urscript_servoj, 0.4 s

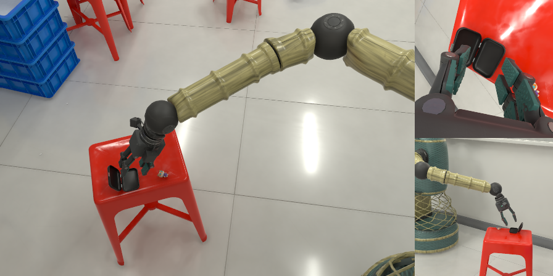R joints 92 41 75 77 84 50 101, 995 -267 536, 46 15 -88, -76 -45 -47, 52. Torso joints 290. Camera 668 250 1419, 11 -59 -80, -99 -15 -3
servoj([1.6115, 0.7184, 1.3026, 1.3395, 1.4723, 0.8718, 1.7605])
rq_move(136)
set_torso([0.290])

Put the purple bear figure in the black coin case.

servoj([1.6695, 0.7636, 1.2371, 1.4736, 1.3448, 0.8922, 1.6484])
